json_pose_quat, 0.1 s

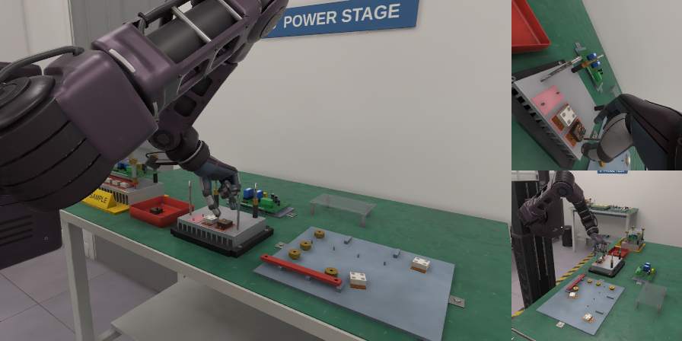R 436 -59 83, 1 -37 -93, 100 2 0, 22, tips 13 15 104, 12 63 106, 6 36 62, -8 34 56, -18 33 50. Base. Camera -59 -476 324, 80 55 -24, 57 -82 2
{"arm": {"position": [0.436, -0.059, 0.083], "rotation": [0.136, 0.688, 0.700, -0.133], "gripper": 0.022, "thumb": [0.013, 0.015, 0.104], "index": [0.012, 0.063, 0.106], "middle": [0.006, 0.036, 0.062], "ring": [-0.008, 0.034, 0.056], "little": [-0.018, 0.033, 0.050]}, "base": [0.000, 0.000, 0.000]}

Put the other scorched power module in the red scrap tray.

{"arm": {"position": [0.436, -0.058, 0.063], "rotation": [0.135, 0.688, 0.700, -0.134], "index": [0.013, 0.064, 0.106]}}
